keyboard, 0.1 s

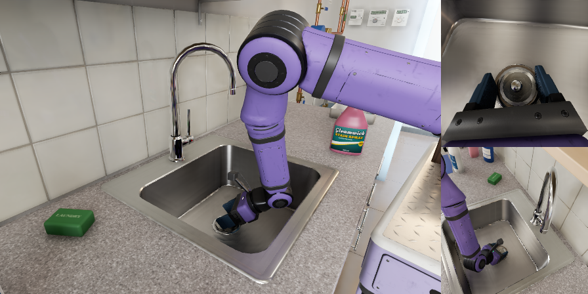R 23 523 657, -76 62 21, 27 1 96, 64. Camera 1298, 0 40 91, 100 -1 0

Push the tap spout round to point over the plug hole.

> d3 r16 w4 q1 z30
